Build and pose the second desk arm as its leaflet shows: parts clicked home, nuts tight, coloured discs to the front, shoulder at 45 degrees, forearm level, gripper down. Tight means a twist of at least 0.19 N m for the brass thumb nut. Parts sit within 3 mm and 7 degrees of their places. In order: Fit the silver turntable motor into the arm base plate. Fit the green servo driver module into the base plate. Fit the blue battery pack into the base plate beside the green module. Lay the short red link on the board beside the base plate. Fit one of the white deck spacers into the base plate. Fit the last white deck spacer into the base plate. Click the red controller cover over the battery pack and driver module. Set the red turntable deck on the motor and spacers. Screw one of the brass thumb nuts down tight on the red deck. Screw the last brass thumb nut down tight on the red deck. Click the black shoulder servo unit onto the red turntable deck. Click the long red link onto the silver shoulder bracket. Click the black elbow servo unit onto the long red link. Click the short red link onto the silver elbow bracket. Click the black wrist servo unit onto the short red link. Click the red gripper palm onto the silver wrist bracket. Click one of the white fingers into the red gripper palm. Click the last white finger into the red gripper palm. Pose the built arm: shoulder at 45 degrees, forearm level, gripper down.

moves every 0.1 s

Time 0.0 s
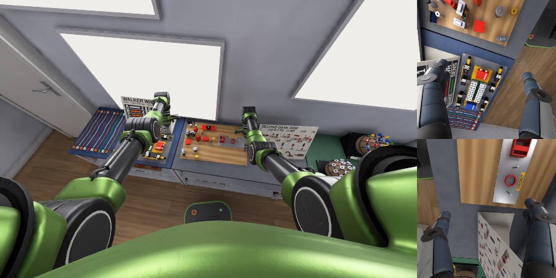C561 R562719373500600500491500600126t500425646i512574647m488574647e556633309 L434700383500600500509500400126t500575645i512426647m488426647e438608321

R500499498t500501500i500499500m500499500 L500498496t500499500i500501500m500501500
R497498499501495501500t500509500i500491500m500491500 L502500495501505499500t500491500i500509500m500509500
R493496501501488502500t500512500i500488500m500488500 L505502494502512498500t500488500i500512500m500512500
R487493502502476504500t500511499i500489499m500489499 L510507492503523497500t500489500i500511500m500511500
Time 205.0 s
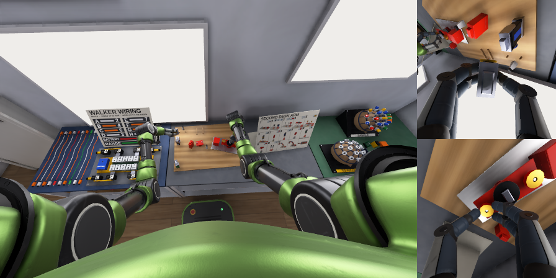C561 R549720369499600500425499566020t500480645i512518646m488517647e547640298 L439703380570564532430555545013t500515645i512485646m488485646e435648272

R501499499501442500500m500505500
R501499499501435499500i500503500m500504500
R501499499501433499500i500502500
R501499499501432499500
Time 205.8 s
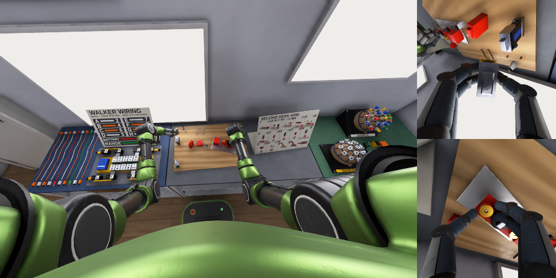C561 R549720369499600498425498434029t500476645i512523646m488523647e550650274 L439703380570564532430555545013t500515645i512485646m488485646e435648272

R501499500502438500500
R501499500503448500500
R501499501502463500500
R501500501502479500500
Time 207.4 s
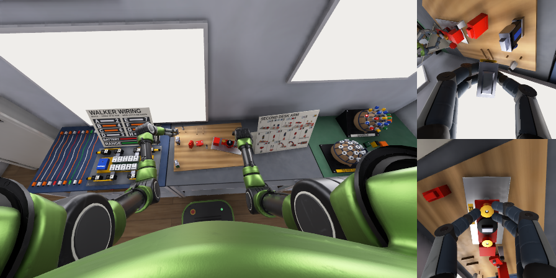C561 R549720370500600500485500401018t500481646i512517646m488516647e553652266 L439703380570564532430555545013t500515645i512485646m488485646e435648272

R500500499500511500500t500499500i500496500m500495500
R500500499500523500500t500503499i500499500m500498499
R500500499500539500500t500509497i500497499m500496498
R500500500500553500500t500514495i500494497m500492496
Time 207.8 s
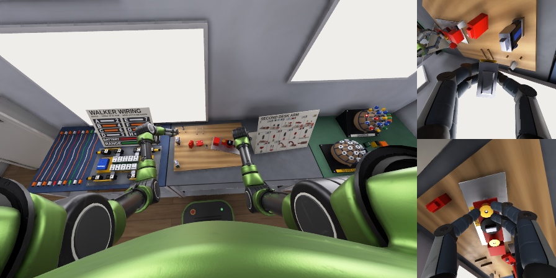C560 R549721369500600499459499409016t500481645i512515646m488514646e552652268 L439703380570564532430555545013t500515645i512485646m488485646e435648272

R501500500500562500500t500514495i500493497m500492497
R501499499501567499500
R501499499501569499500
R500499499500569499500i500493498m500492497
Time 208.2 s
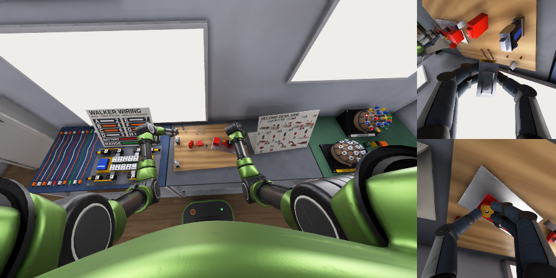C561 R549720369499600500408499460014t500483645i512515646m488514646e549649277 L439703380570564532430555545013t500515645i512485646m488485646e435648272

R500500499500569499500t500508497i500496499m500495498
R500500499499569499500t500504499i500499500m500498499
R500500499499569499500
R500499498499567500500
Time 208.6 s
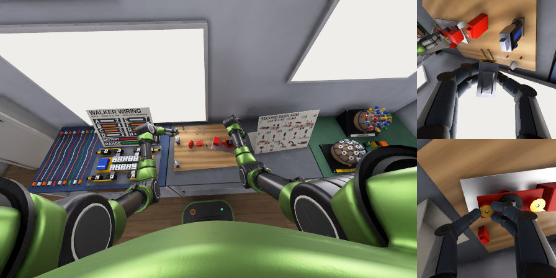C560 R549721370500600501406499534016t500482645i512516646m488514646e547644290 L439703380570564532430555545013t500515645i512485646m488485646e435648272

R500499498499558500500
R500499498499546500500
R500499499498530500500
hold
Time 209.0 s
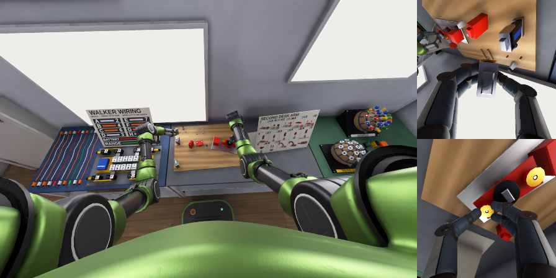C561 R549720369501600500433500574016t500482645i512516646m488515646e548640299 L439703380570564532430555545013t500515645i512485646m488485646e435648272

hold
hold
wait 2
R500499499t500502500i500499500m500499500
R500498499501498500500t500499500i500499500m500499500
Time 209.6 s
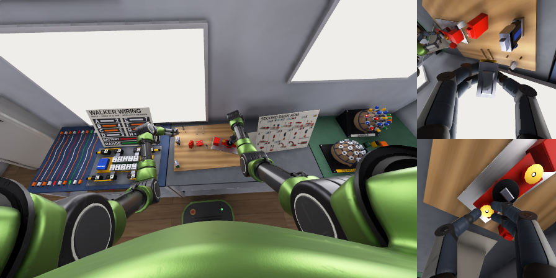C561 R549720369500600500436501576016t500482645i512516646m488515646e548639301 L439703380570564532430555545013t500515645i512485646m488485646e435648272

R500498499501489500500t500499500i500502500m500502500
R501499499500478500500t500497500i500503500m500503500
R501499499500461500500t500496500i500505500m500505500
R501500499500447500500m500505500
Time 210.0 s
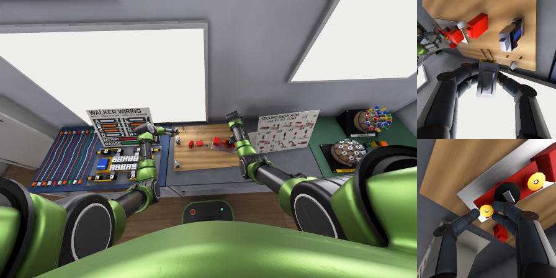C561 R549720369500600500421500562022t500479645i512519646m488518646e547641297 L439703380570564532430555545013t500515645i512485646m488485646e435648272

R500499499500438500500i500504500m500505500
R500499499500434500500t500499500
R501499499500432499500t500499500
R501499499501431499500
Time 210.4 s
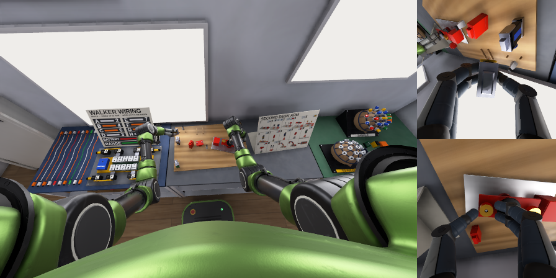C561 R549720370499600499400499495028t500477645i512522646m488522646e548646286 L439703380570564532430555545013t500515645i512485646m488485646e435648272

R501499499501431499500
R501499499501432500500
R501499499501432500500
R501499499502434500500
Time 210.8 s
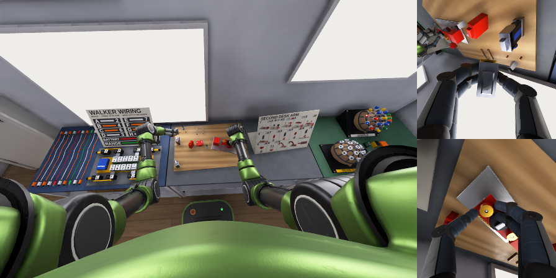C561 R549720369500600498431498427029t500476645i512522646m488522646e550650273 L439703380570564532430555545013t500515645i512485646m488485646e435648272

R501499500503442500500
R501498501503454500500
R501499501502471500500
R501500500
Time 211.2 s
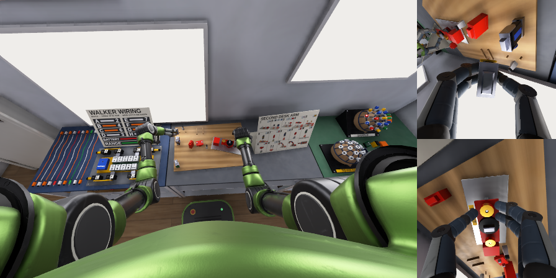C560 R549720370501600500480500402029t500476645i512522646m488522646e552652267 L439703380570564532430555545013t500515645i512485646m488485646e435648272

R500501499
hold
hold
R500500499
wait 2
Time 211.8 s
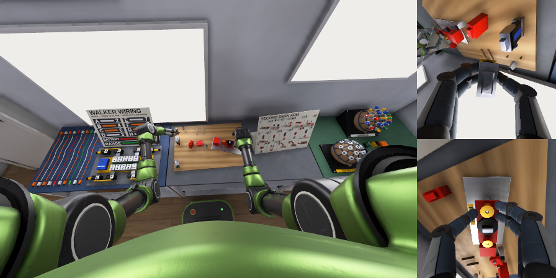C560 R549721370500600500485500401029t500476645i512522646m488522646e553652267 L439703380570564532430555545013t500515645i512485646m488485646e435648272

Rt500505500i500496500m500496500
R500499499500500501500
Rt500505500i500496500m500496500
Rt500505500i500496500m500496500
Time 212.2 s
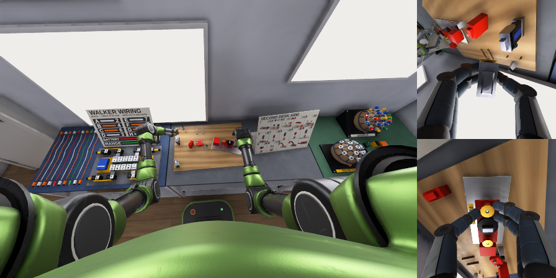C561 R549721370500600500485500401021t500481646i512519646m488519646e553652267 L439703380570564532430555545013t500515645i512485646m488485646e435648272

Rt500502500i500496500m500496500
R500500499500502500500t500499500i500496500m500496500
R500500499500511500500i500501500m500499500
R500500499500523500500t500507498i500497499m500498499
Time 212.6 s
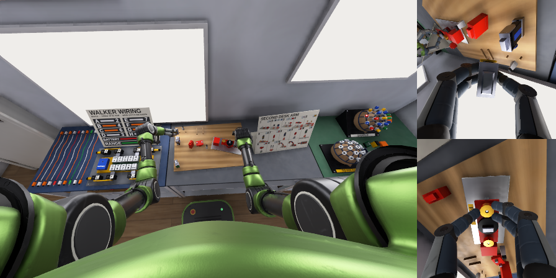C560 R549721370499600500479500402020t500480646i512517647m488516647e553652267 L439703380570564532430555545013t500515645i512485646m488485646e435648272

R500500499500539500500t500512496i500494498m500495498
R500500499499553500500t500515494i500491497m500491497
R501500499500562500500
R500500498500567499500
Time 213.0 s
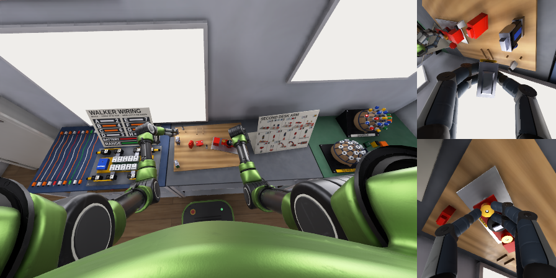C561 R549721370498600500430498429016t500483645i512516646m488515646e551651271 L439704380570564532430555545013t500515645i512485646m488485646e435648272

R500500498500569499500
R500500498499569499500
R500500498499569499500
R500500498499569499500
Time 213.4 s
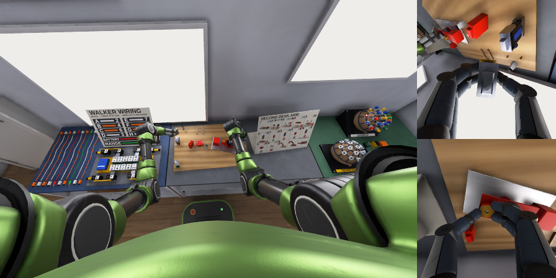C560 R549721370498600501400498497016t500483645i512516646m488515646e548647284 L439703380570564532430555545013t500515645i512485646m488485646e435648272

R499500498499569499500
R499500498498567499500
R499499498498558500500
R499499498498546500500
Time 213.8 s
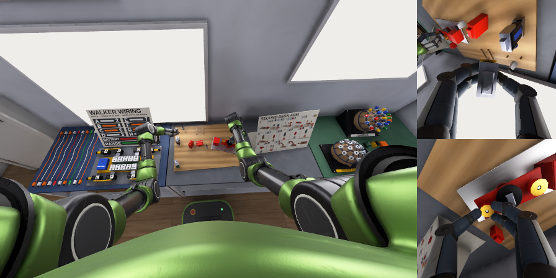C560 R549721369500600501422499563016t500483645i512516646m488515646e547641296 L439703380570564532430555545013t500515645i512485646m488485646e435648272

R499499499499530500500
hold
hold
hold
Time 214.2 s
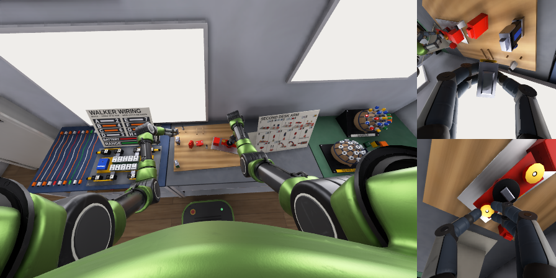C561 R550721369501600500436500577015t500483645i512516646m488515646e548639300 L439703380570564532430555545013t500515645i512485646m488485646e435648272

R499500499t500512496m500493497
Rt500507498i500496498m500496498
R499500499t500503499i500498499m500498499
R499499499t500500499i500499500m500499500
R499498499500494501500t500499500i500501500m500501500
R500498499500484501500t500498500i500503500m500502500
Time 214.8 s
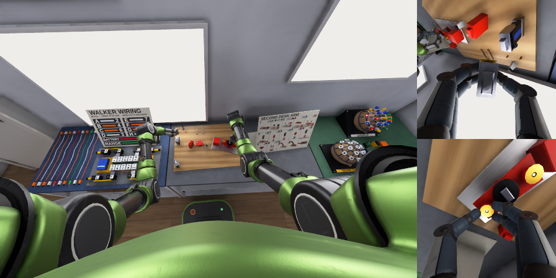C561 R549720369500600500433500575019t500481645i512517646m488516646e548639300 L439703380570564532430555545013t500515645i512485646m488485646e435648272

R500498499500469501500t500497500i500504500m500504500
R500499499500453500500t500497500i500504500m500504500
R500499499500442500500
R500499499501435499500t500498500i500502500m500503500
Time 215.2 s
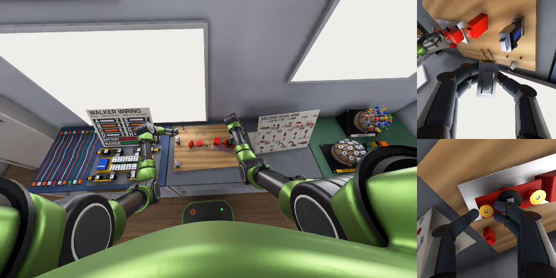C561 R549720369499600500405499533026t500478645i512521646m488520646e547643294 L439703380570564532430555545013t500515645i512485646m488485646e435648272

R501499499501433499500i500502500
R501499499501432499500m500502500
R501499499501432499500
R501499499501431500500t500499501
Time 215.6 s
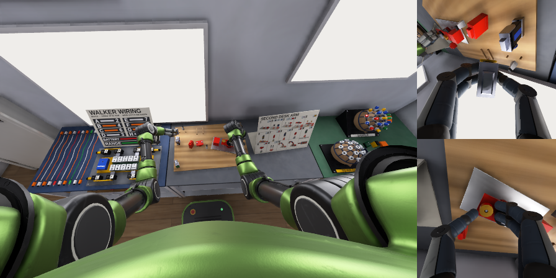C561 R549720369499600499409499459029t500477645i512523646m488522646e548648280 L439703380570564532430555545013t500515645i512485646m488485646e435648272

R501499499501431500500
R501499499502432500500
R501499500502438500500
R501499500503448500500
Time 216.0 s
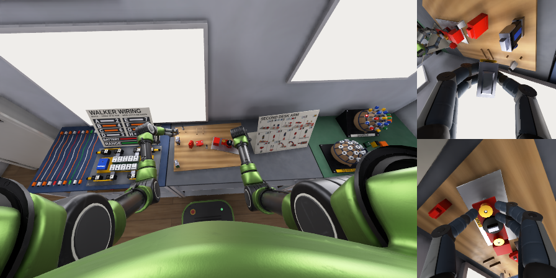C560 R549720369500600498460498408030t500476646i512523646m488523646e551651270 L439703380570564532430555545013t500515645i512485646m488485646e435648272

R501499501503463500500
R501500501502479500500
R500501500
hold
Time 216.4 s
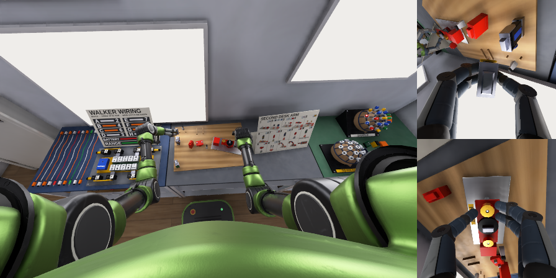C561 R549721370500600500484500401030t500476646i512523646m488523646e553652267 L439703380570564532430555545013t500515645i512485646m488485646e435648272

hold
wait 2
R501499499500499500500t500506500i500496501m500496501
hold
Rt500506500i500495500m500496500
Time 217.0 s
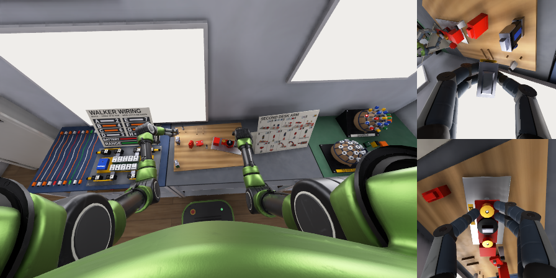C561 R549721370500600500485500401023t500480646i512520647m488520647e553652267 L439703380570564532430555545013t500515645i512485646m488485646e435648272

Rt500506500i500494500m500494500
Rt500500499i500494500m500494500
R500500498500501500500i500494500m500499500
R500500498500510500500t500506498i500497498m500497498
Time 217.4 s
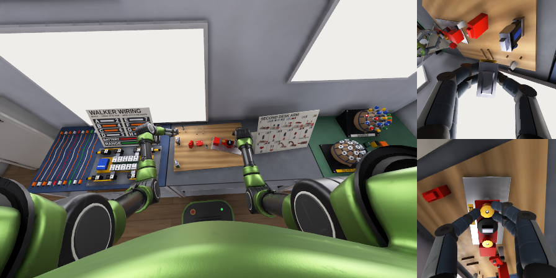C560 R549721370500600500485500401019t500480646i512516648m488517647e553652267 L439703380570564532430555545013t500515645i512485646m488485646e435648272

R500500499500522500500t500512496i500495497m500494497
R500500499500539500500t500515495i500494497m500492497
R500500498500553500500t500512496
R500499498500563500500t500513496i500494498
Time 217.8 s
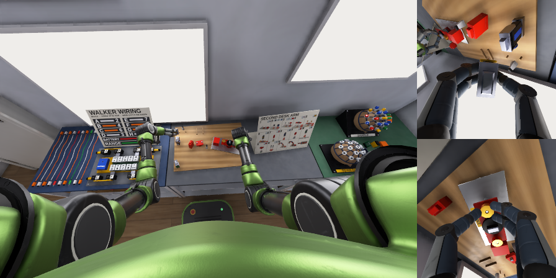C561 R549721369499600499452499412016t500483645i512515646m488516646e551651269 L439704380570564532430555545013t500515645i512485646m488485646e435648272

R500499498500567500500t500514495i500493497m500491497
R500499499500569499500i500493497
R500500499500569499500
R500500498499569499500t500514495
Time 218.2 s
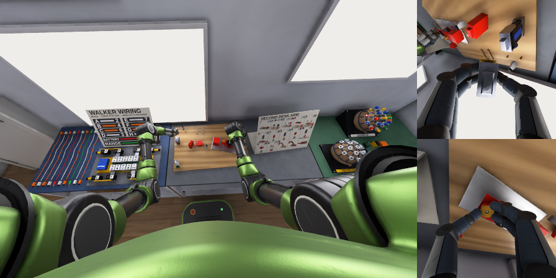C561 R549721369498600500405499468015t500483645i512514646m488515646e549648280 L439703380570564532430555545013t500515645i512485646m488485646e435648272

R500499498499569499500
R499499499499569499500
R499499499498568499500
R499499499498559500500
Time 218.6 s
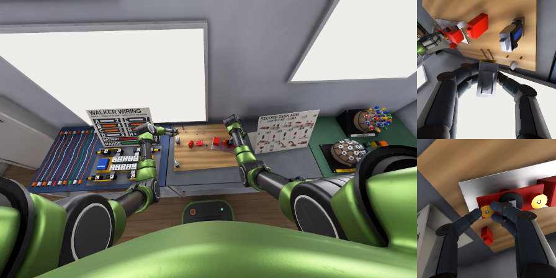C560 R549721369499600501409499542014t500483645i512515646m488515646e547643293 L439703380570564532430555545013t500515645i512485646m488485646e435648272

R500499499498546500500
R500499499499529500500
hold
hold
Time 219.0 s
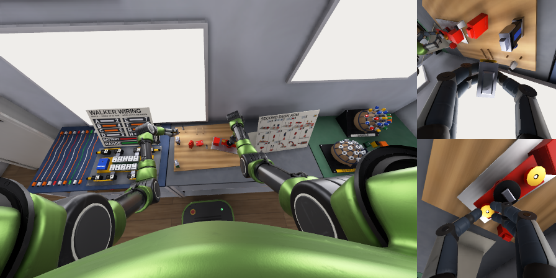C561 R550721369500600500434500575014t500484645i512515646m488515646e548639300 L439703380570564532430555545013t500515645i512485646m488485646e435648272

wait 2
Rt500511496
Rt500505498i500496499m500496499
R499499499t500499500i500500501m500501500
R500499499500495500500t500498500i500502500m500502500
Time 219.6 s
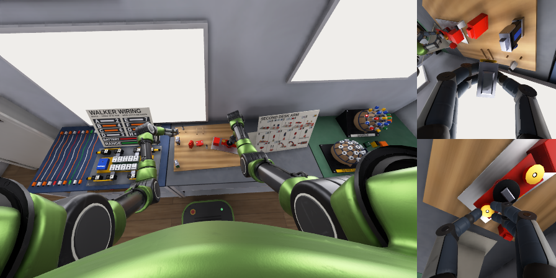C561 R550721369500600500435500576015t500483645i512515646m488516646e548639300 L439703380570564532430555545013t500515645i512485646m488485646e435648272

R500498499500485500500t500498500i500503500m500503500
R500499500500469500500t500497500i500504500m500504500
R500499500500453500500t500495500i500505500m500506500
R501499499500442500500t500494500i500505500
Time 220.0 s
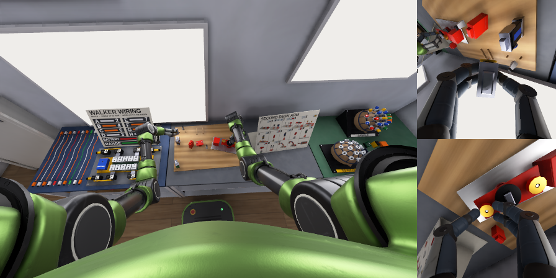C561 R549720369499600500417500555023t500479645i512519646m488520646e547641296 L439703380570564532430555545013t500515645i512485646m488485646e435648272

R501499499501435500500
R501499499501433500500t500499500
R501499499501432499500
R501499499501432499500
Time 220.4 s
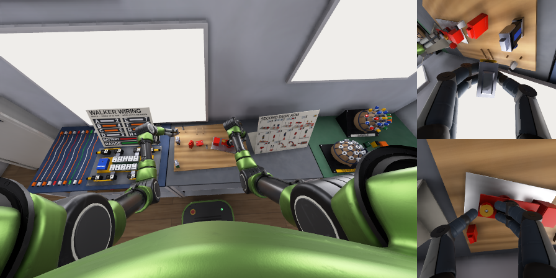C561 R549720369498600499401498485030t500476645i512522646m488523646e548647284 L439703380570564532430555545013t500515645i512485646m488485646e435648272

R501499499501431499500
R501499499501431500500
R500499499502432500500
R501498500502438500500
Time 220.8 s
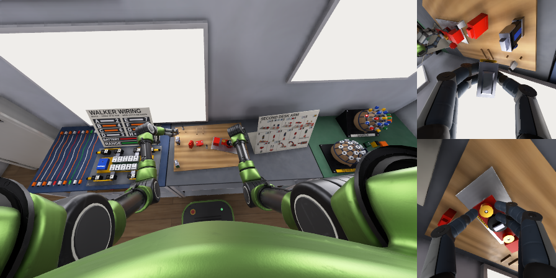C561 R549721369499600498439498421030t500476645i512523646m488523646e551651272 L439703380570564532430555545013t500515645i512485646m488485646e435648272

R501498500503448500500
R501499501503463500500
R501500500502479501500
R500501500
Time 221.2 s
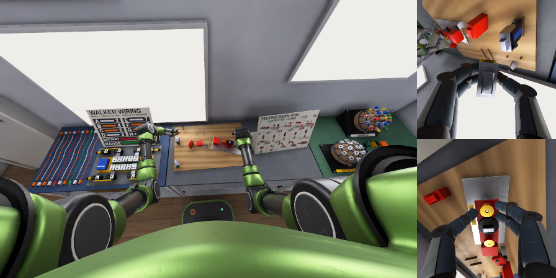C560 R549720370500600500483500402030t500476645i512523646m488523646e552652267 L439703380570564532430555545013t500515645i512485646m488485646e435648272

R500501499
R500501499500499500500
hold
hold
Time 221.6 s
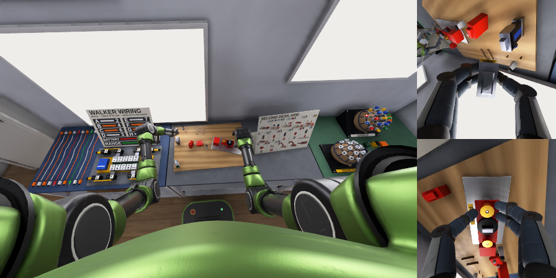C561 R549721370500600500485500401030t500476645i512523646m488523646e553652267 L439703380570564532430555545013t500515645i512485646m488485646e435648272

R500499499
Rt500504500i500496500m500497500
Rm500496500
Rt500505500i500496500
Rt500504500i500496500m500496500
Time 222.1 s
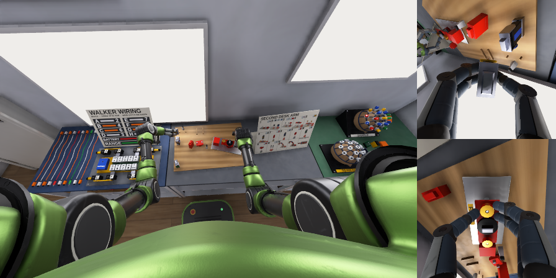C561 R549721370500600500485500401022t500480645i512519646m488520646e553652267 L439703380570564532430555545013t500515645i512485646m488485646e435648272

Rt500504500i500496500m500496500
Rt500499500i500496500m500496500
R501499499500502500500t500499500i500495500m500496500
R501499499500511500500t500505498i500497499m500498499
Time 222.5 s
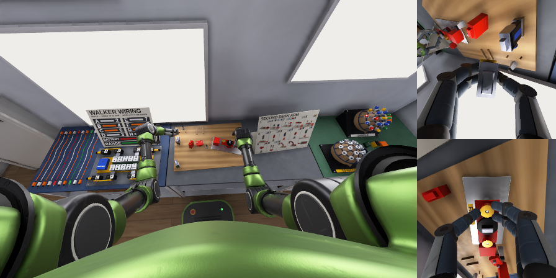C560 R549721370500600500485500401018t500481646i512516647m488516646e553652267 L439703380570564532430555545013t500515645i512485646m488485646e435648272

R500500499500523500500t500516494i500490496m500490496
R500500499500539500500t500525488i500483492m500483492
R500500499500553500500t500524488i500481491m500481492
R500501499500563500500t500515493i500486494m500487495
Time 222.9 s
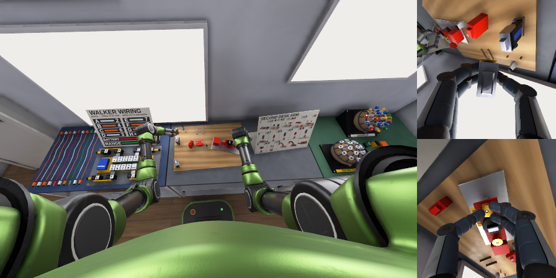C560 R549720370499600499452499413007t500489642i512512645m488513645e551651270 L439703380570564532430555545013t500515645i512485646m488485646e435648272

R500501499500567499500t500516492m500486494
R500501499500569499500t500517492i500485493
R500501499500569499500t500518491i500484493m500485494
R500501499500569499500 Lt500471485i500528485m500526487
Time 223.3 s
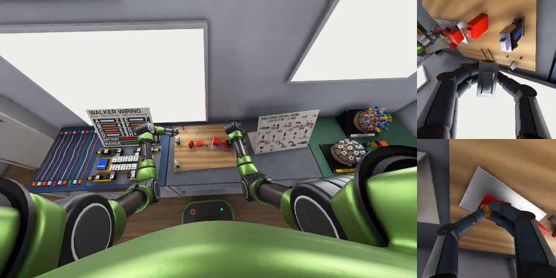C560 R549720370499600500405499469007t500489642i512513645m488513645e548648280 L439703381570564532430555545013t500515645i512485646m488485646e435648272

R500501499499569500500t500519490i500483492m500484493
R500501499499569500500
R500501499499567500500
R500501499499559500500
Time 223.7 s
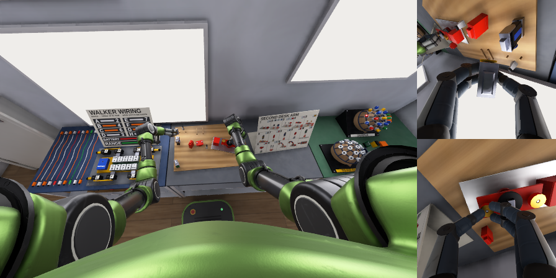C560 R549720370500600501410499543007t500489642i512513645m488513645e547643294 L439703381570564532430555545013t500515645i512486646m488485646e435648272

R501501499499547500500
R501501499499530500500
hold
hold
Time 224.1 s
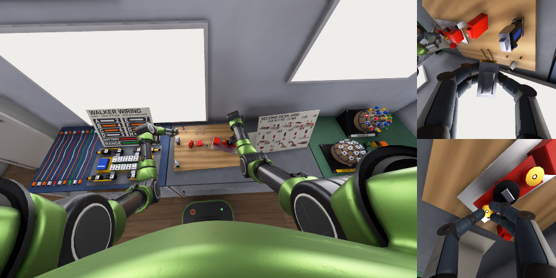C560 R550720369501600500434500575007t500489642i512513645m488513645e548639300 L439704380570564532430555545013t500515645i512486646m488485646e435648272

hold
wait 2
Rt500517492i500485494m500486494
R501500499500500501500t500505498i500495498m500495498
R501499499500491501500t500492502i500506500m500506501
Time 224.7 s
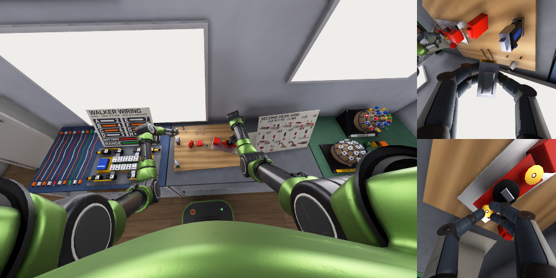C560 R550720369500600500435500576007t500489642i512513646m488513645e548639300 L439703380570564532430555545013t500515645i512486646m488485646e435648272

R501499499500479501500t500487503i500510501m500510501
R500499499500461500500t500485503i500512501m500511501
R500500499500447500500t500488502i500507501m500507501
R500499499500437500500t500497501m500502501
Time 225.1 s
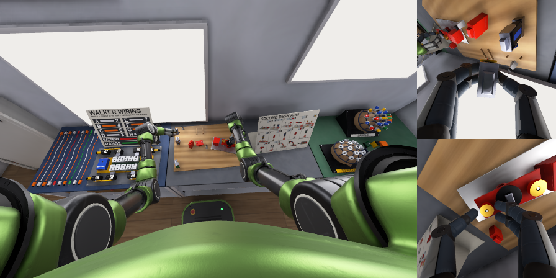C561 R549720369499600500413499549031t500475645i512523646m488523646e547642295 L439703380570564532430555545013t500515645i512486646m488485646e435648272

R500499499500433500500t500501500
R501499499501432499500
R501499499501432499500
R501499499501432499500
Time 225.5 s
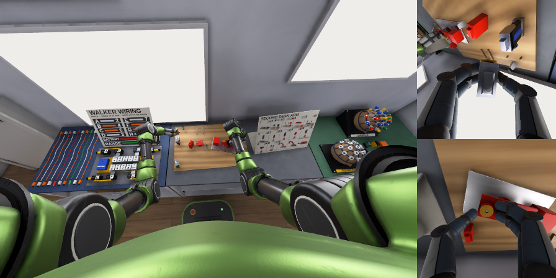C561 R549720369499600499403499476031t500475645i512523646m488523647e548648282 L439703380570564532430555545013t500515645i512486646m488485646e435648272

R500499499501432499500
R500499499502432500500
R500498499502433500500
R501498500502442500500
